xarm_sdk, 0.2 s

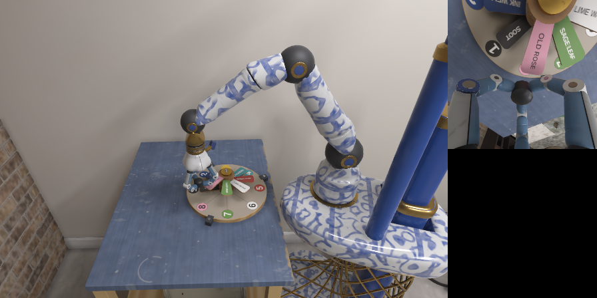R 504 148 112, 0 0 -100, -71 70 0, 25, tips 0 -22 131, 17 9 132, -18 9 132. Base. Camera 174 814 784, 27 -77 -58, -95 -32 -2
arm.set_servo_cartesian([503.8, 148.0, 111.9, 179.9, 0.2, -134.4])
arm.set_gripper_position(153)
arm.move_thumb(0.0, -22.1, 131.0)
arm.move_index(17.5, 9.5, 132.0)
arm.move_middle(-18.0, 9.4, 132.1)
base.move(0.0, 0.0, 0.0)

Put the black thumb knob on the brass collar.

arm.set_servo_cartesian([475.7, 102.8, 121.1, 179.7, 0.1, -113.2])
arm.set_gripper_position(64)
arm.move_thumb(0.0, -11.6, 124.8)
arm.move_index(0.6, 1.3, 120.9)
arm.move_middle(-1.9, 1.3, 121.1)
base.move(0.1, -0.1, 0.0)
